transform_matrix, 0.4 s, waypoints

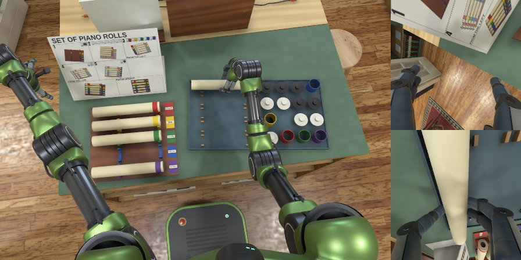R 710 -142 52, -2 31 -95, -99 12 7, 37, tips 0 -27 145, 12 27 146, -12 26 146. L 746 585 195, 49 8 -87, -83 -26 -49, 126, tips 0 75 145, 12 -74 147, -12 -74 147. Base. Camera 159 47 1194, 30 -3 -95, -12 -99 0
right matrix: -0.136 -0.990 -0.025 0.710 -0.942 0.122 0.312 -0.142 -0.306 0.066 -0.950 0.052; gripper: 0.037; thumb: 0.000 -0.027 0.145; index: 0.012 0.027 0.146; middle: -0.012 0.026 0.146
left matrix: 0.269 -0.832 0.485 0.746 -0.961 -0.263 0.083 0.585 0.059 -0.489 -0.870 0.195; gripper: 0.126; thumb: 0.000 0.075 0.145; index: 0.012 -0.074 0.147; middle: -0.012 -0.074 0.147
base: 0.000 0.000 0.000

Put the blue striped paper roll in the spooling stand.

right matrix: -0.155 -0.985 -0.076 0.692 -0.923 0.117 0.366 -0.073 -0.351 0.127 -0.928 0.132; gripper: 0.022; thumb: 0.000 -0.011 0.140; index: 0.012 0.014 0.143; middle: -0.012 0.012 0.143
left matrix: 0.269 -0.832 0.486 0.746 -0.961 -0.263 0.081 0.586 0.060 -0.489 -0.870 0.195
